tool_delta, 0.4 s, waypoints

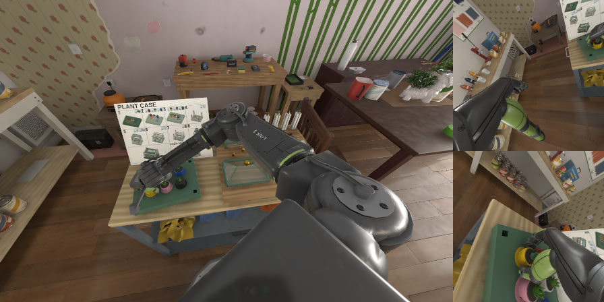R -317 576 306, 5 98 21, -97 -1 24, 42, tips 14 18 124, 24 74 125, 7 76 125, -11 43 56, -22 42 51. L -492 282 -143, 0 100 0, 63 0 -78, 96, tips 15 12 123, 21 -106 124, 4 -106 125, -13 -107 122, -28 -104 102. Base. Head -39 48. Camera 626, 0 74 67, 100 0 0

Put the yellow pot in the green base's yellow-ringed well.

R499500494500500500508t501497500i500508500m500502500r500498507l501498506 L500500500
